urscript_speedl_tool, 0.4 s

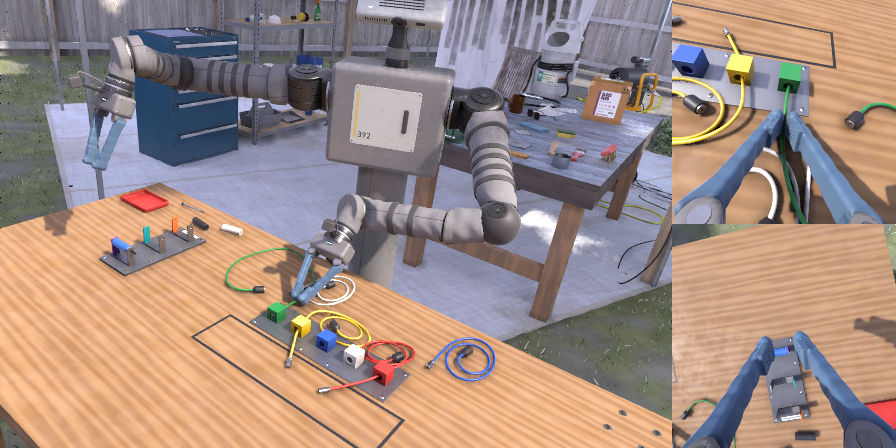R -515 448 1144, -27 91 -32, -76 0 64, 26. L -24 690 1013, -48 61 -63, -79 0 61, 3. Camera 712, 4 44 90, 100 -9 0

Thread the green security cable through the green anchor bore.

speedl(in_tool([0.000, 0.000, 0.000, 0.00, 0.00, 0.00]), a=5) # right
rq_move(202) # right
speedl(in_tool([0.055, -0.002, 0.048, 0.00, 0.13, 0.00]), a=5) # left
rq_move(255) # left
